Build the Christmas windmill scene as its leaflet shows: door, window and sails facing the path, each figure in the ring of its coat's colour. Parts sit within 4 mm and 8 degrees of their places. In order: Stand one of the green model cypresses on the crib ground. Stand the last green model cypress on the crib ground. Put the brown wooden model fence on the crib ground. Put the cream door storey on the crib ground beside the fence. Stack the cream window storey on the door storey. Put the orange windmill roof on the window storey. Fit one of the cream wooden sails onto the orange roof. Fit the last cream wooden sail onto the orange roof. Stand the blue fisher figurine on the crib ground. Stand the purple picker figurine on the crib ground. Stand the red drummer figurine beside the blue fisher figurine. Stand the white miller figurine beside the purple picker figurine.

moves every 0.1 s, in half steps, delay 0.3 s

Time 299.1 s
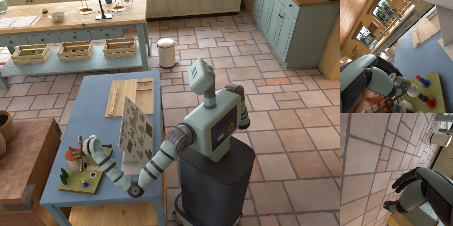C543 R621904626579561510461536585030t513518605i517561605m504560606e603816551 L381775478489596524540527412013t513475605i518448605m503451605e443781415

L457570474486508497500e481500523
L461562488488506497500e479502529
L478546497
L494530500
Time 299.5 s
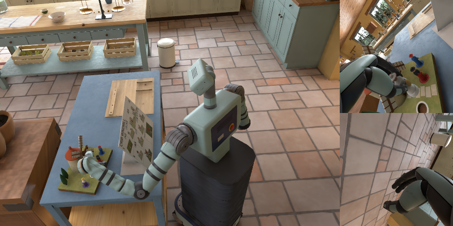C543 R621904625579561510461536585030t513518605i517561605m504560606e603816551 L373795464492597522536524410013t513475605i518448605m503451605e445788419

L500512500498500502500
hold
hold
L504498500
